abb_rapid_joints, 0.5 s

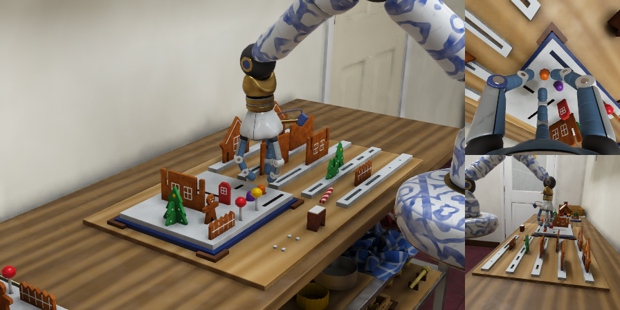R joints -22 43 -41 102 31 51 -111, 508 -74 860, -7 -4 -100, 20 98 -5, 33, tips 0 -24 147, 21 12 146, -22 13 146. Torso joints 514. Camera 314 1274 1397, 18 -92 -34, -98 -20 1
MoveAbsJ [-22.0,42.9,-40.6,102.2,30.8,50.7,-110.6], vmax, fine, tool0;
g_MoveTo 32.6;
Set_thumb [0.0,-24.1,146.5];
Set_index [20.5,12.0,146.4];
Set_middle [-21.6,12.6,146.1];
Set_torso [513.8];

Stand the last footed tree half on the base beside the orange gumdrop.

MoveAbsJ [-22.1,41.4,-46.7,106.9,34.9,51.4,-99.3], vmax, fine, tool0;
g_MoveTo 35.5;
Set_thumb [0.0,-26.0,146.8];
Set_index [21.7,12.8,146.7];
Set_middle [-22.4,13.3,146.3];
